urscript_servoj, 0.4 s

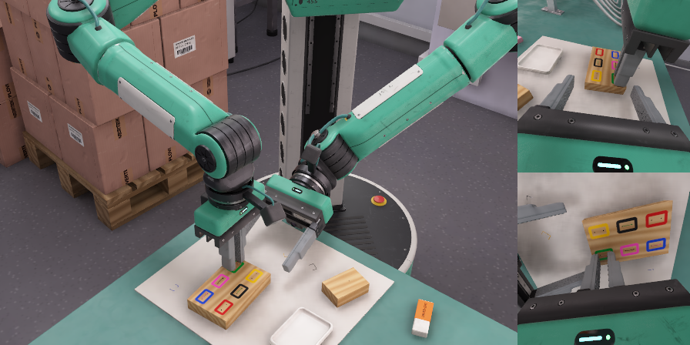R joints 75 43 -85 81 -100 81 -8, 675 -300 34, 1 1 -100, 72 -70 0, 12. L joints 83 -7 -125 75 -10 -38 -59, 665 -251 35, 68 -65 -34, -69 -73 0, 88. Torso joints 618. Camera 1404 -353 751, -79 10 -60, 13 99 0
servoj([1.3052, 0.7517, -1.4893, 1.4062, -1.7505, 1.4215, -0.1402]) # right
rq_move(227) # right
servoj([1.4555, -0.1220, -2.1808, 1.3013, -0.1761, -0.6576, -1.0216]) # left
rq_move(51) # left
set_torso([0.618])

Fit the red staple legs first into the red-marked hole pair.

servoj([1.3065, 0.7515, -1.4889, 1.4063, -1.7499, 1.4228, -0.1402]) # right
rq_move(232) # right
servoj([1.4172, -0.1447, -2.1431, 1.2269, -0.1606, -0.6227, -1.0737]) # left
set_torso([0.617])
